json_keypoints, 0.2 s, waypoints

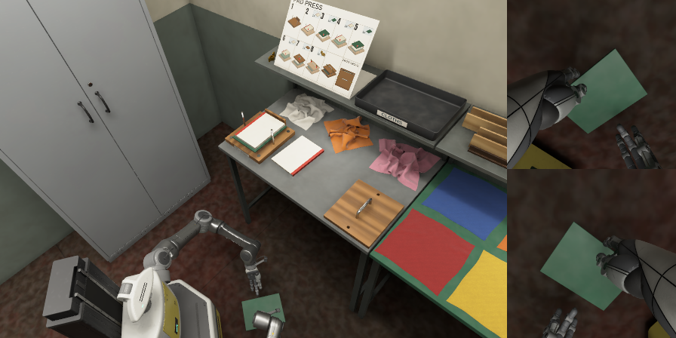R 529 43 155, 2 88 -47, -2 -47 -88, 21, tips 30 104 101, 28 155 105, 6 128 133, -19 155 107. L 515 117 161, -7 -94 -34, 1 -35 94, 21, tips 30 -105 101, 28 -155 105, 6 -128 133, -19 -157 106. Base. Camera 606 -621 2050, 2 65 -76, 97 -19 -14
{"right": {"points": [526.7, -62.6, 211.6, 528.9, 52.7, 172.7, 528.2, 33.3, 136.7], "thumb": [30.4, 104.1, 101.1], "index": [28.5, 154.5, 104.8], "middle": [6.5, 127.9, 132.9], "ring": [-18.6, 155.3, 107.3]}, "left": {"points": [523.6, 229.0, 201.8, 515.2, 109.6, 179.7, 514.9, 123.7, 141.3], "thumb": [30.4, -104.6, 101.1], "index": [28.5, -155.1, 104.5], "middle": [6.3, -128.2, 132.8], "ring": [-19.0, -156.5, 105.5]}, "base": [0.0, 0.0, 0.000]}

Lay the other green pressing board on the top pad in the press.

{"right": {"points": [527.3, -73.9, 212.0, 525.4, 41.8, 174.0, 524.2, 22.7, 138.0], "thumb": [30.2, 103.5, 101.8], "middle": [6.5, 128.5, 132.8], "ring": [-18.8, 156.9, 104.9]}, "left": {"points": [523.5, 229.3, 201.2, 515.3, 109.8, 179.7, 515.0, 123.6, 141.6], "thumb": [30.7, -104.1, 101.1], "index": [28.7, -154.6, 105.1], "middle": [6.3, -128.3, 132.8], "ring": [-19.0, -156.3, 104.7]}, "base": [-0.3, -0.3, -0.001]}
